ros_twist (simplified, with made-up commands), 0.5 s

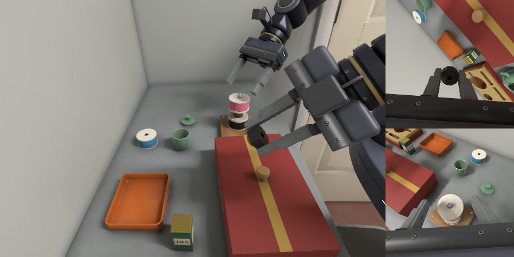R 478 -167 143, 54 51 -67, 69 -72 0, 78. L 475 139 210, 74 -11 -66, -42 69 -58, 30. Base. Camera 528 408 415, 13 -80 -58, -99 -11 -6

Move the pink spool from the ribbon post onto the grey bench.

right_twist: {linear: {x: 0.018, y: 0.018, z: -0.061}, angular: {x: 0.00, y: 0.00, z: 0.00}}
right_gripper: {position: 0.078}
left_twist: {linear: {x: 0.000, y: 0.000, z: 0.000}, angular: {x: 0.00, y: 0.00, z: 0.00}}
left_gripper: {position: 0.000}
cmd_vel: {linear: {x: 0.000, y: 0.000}, angular: {z: 0.000}}
